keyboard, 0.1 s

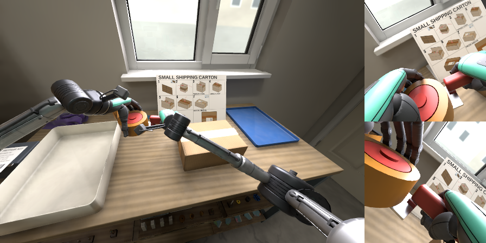R -67 350 423, -12 92 38, -23 -40 89, 0, tips 24 63 107, 22 72 126, 4 31 82, -8 27 75, -20 25 76. L -172 290 387, 28 94 17, 0 18 -98, 96, tips -2 21 117, 22 -102 123, 4 -102 123, -13 -98 120, -31 -87 109. Base. Head -12 26. Camera 468, 2 60 80, 100 -4 0

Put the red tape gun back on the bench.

R> thumb -2 -8 5 index 0 3 0 middle 0 3 8 ring -1 5 10 little -2 4 8 L> x2
